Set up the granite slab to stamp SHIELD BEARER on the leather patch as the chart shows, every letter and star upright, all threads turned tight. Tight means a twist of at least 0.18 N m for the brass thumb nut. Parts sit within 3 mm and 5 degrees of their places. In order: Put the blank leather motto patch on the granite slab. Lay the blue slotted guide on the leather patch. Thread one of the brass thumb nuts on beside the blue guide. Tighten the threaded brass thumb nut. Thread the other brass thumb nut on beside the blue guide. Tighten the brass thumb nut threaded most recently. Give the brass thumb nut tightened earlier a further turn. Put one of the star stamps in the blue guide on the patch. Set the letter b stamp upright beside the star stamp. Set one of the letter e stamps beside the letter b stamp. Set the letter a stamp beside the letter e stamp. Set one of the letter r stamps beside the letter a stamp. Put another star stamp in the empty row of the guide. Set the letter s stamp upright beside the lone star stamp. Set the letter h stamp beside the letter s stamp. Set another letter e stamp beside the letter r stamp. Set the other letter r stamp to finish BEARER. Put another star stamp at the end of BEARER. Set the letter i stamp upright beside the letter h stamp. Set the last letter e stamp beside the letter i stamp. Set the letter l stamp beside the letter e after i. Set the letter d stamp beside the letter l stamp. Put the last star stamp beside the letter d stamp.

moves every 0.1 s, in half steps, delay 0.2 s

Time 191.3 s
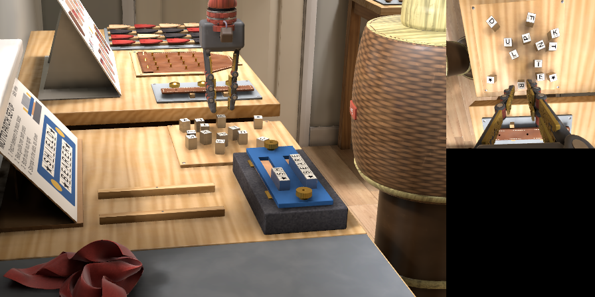C521 R501625647501600499401501484029e546461646

hold
hold
hold
R498500500
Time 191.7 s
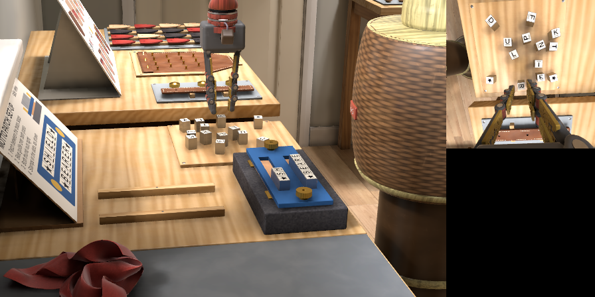C521 R501625647500600500401500484029e546461646

hold
hold
R502496500
hold
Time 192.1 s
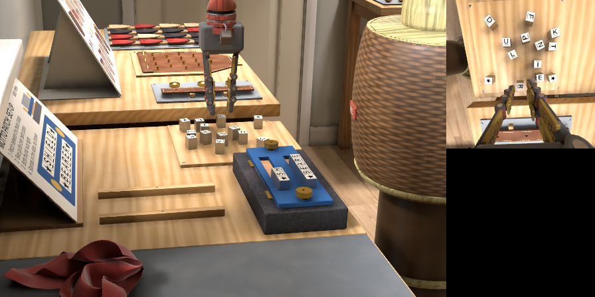C521 R501626647500600500401500484029e546462646

R502498500
R502504500
R502512500500498500500
R502516502
R502514502500500502485
R502508502
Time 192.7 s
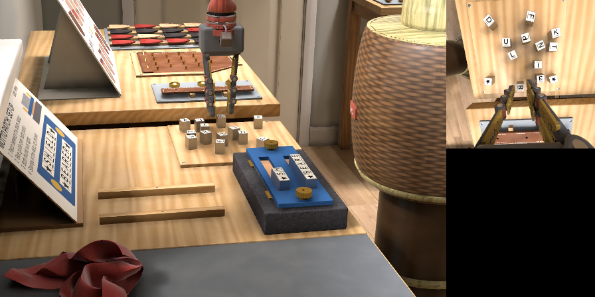C521 R501628646500600500402500483029e544464646

R502504502
hold
hold
R502496500
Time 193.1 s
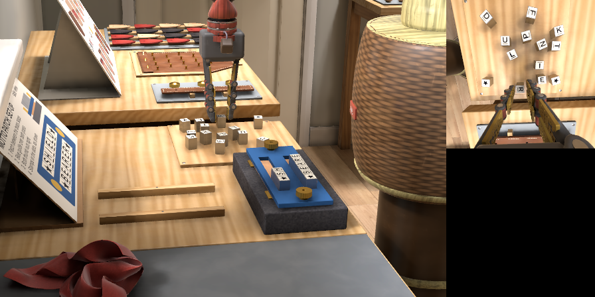C521 R501630647500600500401500483025e543465646

hold
R502496502500500500493
R502496502500500500504
hold
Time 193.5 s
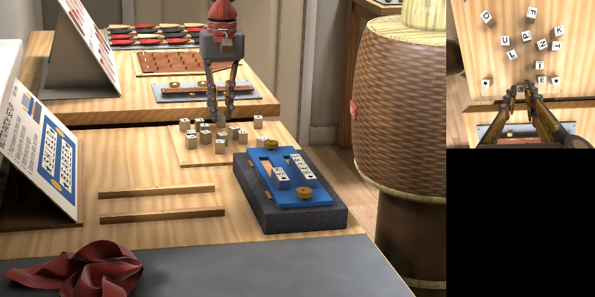C521 R501630646500600500401500483018e543465646

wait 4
R504496502
hold
hold
hold
